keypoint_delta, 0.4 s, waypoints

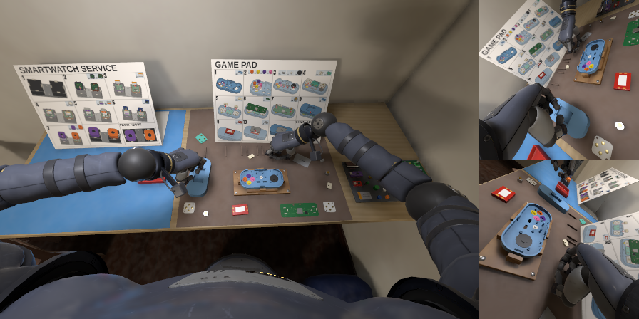R 145 643 405, 0 100 0, -99 0 17, 1, tips 18 35 106, 19 57 108, 7 44 67, -10 40 60, -21 39 54. L -143 564 290, 0 100 0, -61 0 -79, 4, tips 18 -34 106, 18 -61 108, 7 -44 74, -10 -41 66, -22 -39 60. Base. Head 4 58. Camera 652, 0 85 53, 100 0 0

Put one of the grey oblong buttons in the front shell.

R497454454497501500505501499t500504498i500497498m500501497r499502498l500502498 L500500499503500504498500497t500501500i500500500m500500500r500500500l500500500 B500500500
